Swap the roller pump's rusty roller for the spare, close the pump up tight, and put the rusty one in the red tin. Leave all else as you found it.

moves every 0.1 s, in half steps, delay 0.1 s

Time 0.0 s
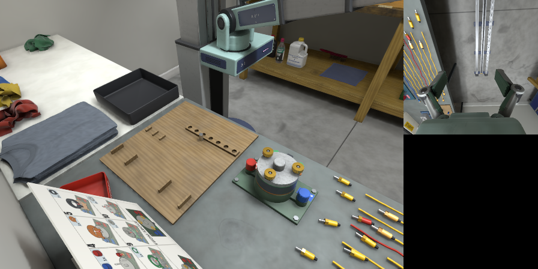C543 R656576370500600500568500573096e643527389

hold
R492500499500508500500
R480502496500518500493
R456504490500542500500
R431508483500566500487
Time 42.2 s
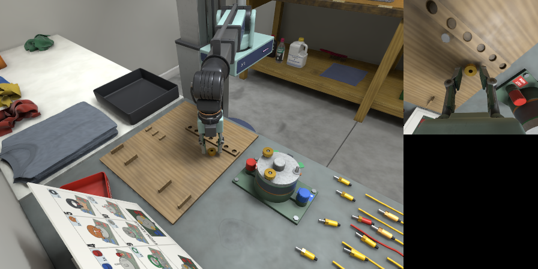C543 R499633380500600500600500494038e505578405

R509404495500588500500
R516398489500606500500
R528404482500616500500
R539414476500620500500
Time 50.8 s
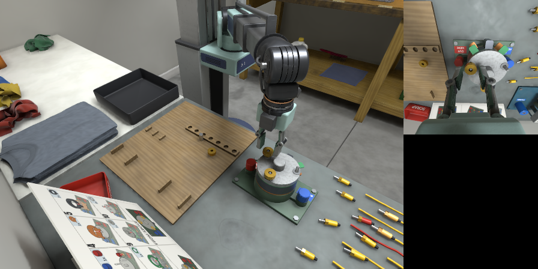C543 R537613357500600500570500429035e537560382

R500500500500646500500
R500502500500644500500
R500504500500644500500
R500506500500644500500
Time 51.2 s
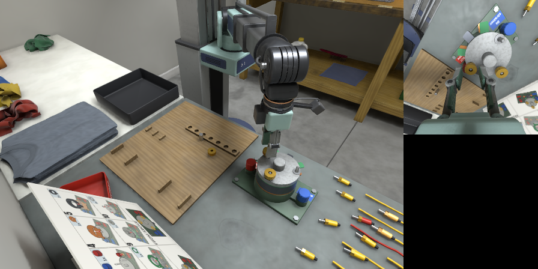C543 R537613357500600500494500400035e537560382

R500506500500638500500
R500512500500598500500
R500514500500554500500
R500514500
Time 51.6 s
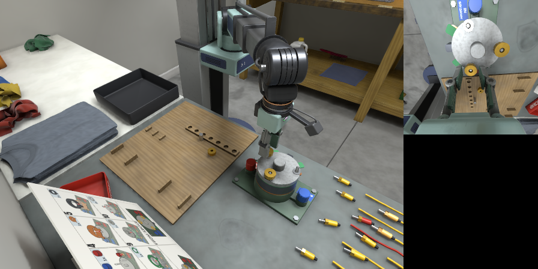C543 R537614357500600500424501435035e536562382

hold
hold
R500500500499500502483
hold
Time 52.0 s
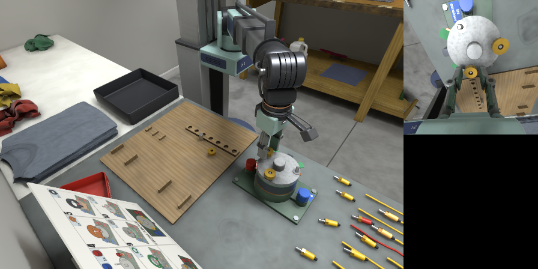C543 R537615357500600500421501439035e537563382

hold
hold
hold
hold
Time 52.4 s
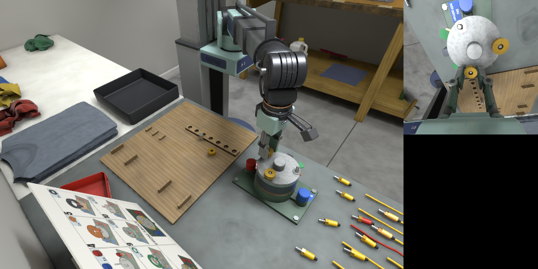C543 R537615357500600500421500439027e537563382

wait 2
R500500500500452500500
R500500500501406498500
R500500500501370498500
R500500500501360498500
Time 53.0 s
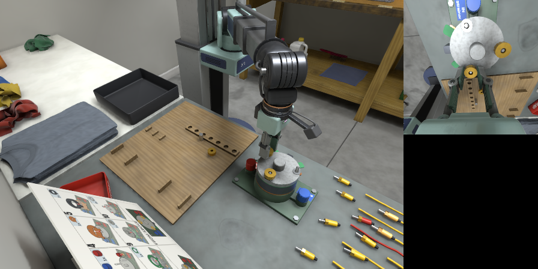C543 R537615357500600500436500424027e537563382

R500500500501356498500
R500500500500356500500
R500500500500356500500
R500500500500356500500
